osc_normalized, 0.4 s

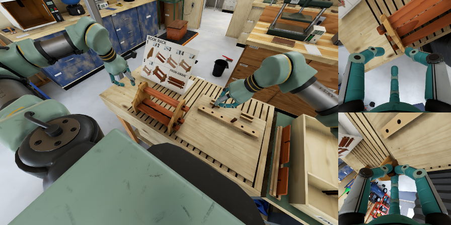R 505 51 209, 3 42 -91, -87 -44 -23, 8, tips 0 -14 147, 7 4 144, -11 7 147. L 358 489 231, 27 0 -96, 1 -100 0, 50, tips 0 33 147, 29 -16 147, -28 -16 147. Base. Camera 86 44 613, 48 33 -81, 57 -82 0

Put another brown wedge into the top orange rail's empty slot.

[-0.224, 0.447, -0.043, 0.044, -0.020, -0.017, 1.00, 0.000, 0.000, 0.000, 0.000, 0.000, 0.000, 0.000, 0.000, 0.000, 0.000, 0.000, 0.000, 0.000, 0.000, 0.000, 0.30, 0.000, 0.000, 0.000, 0.000, 0.000, 0.000, 0.000, 0.000, 0.000, 0.000, 0.000, 0.000]
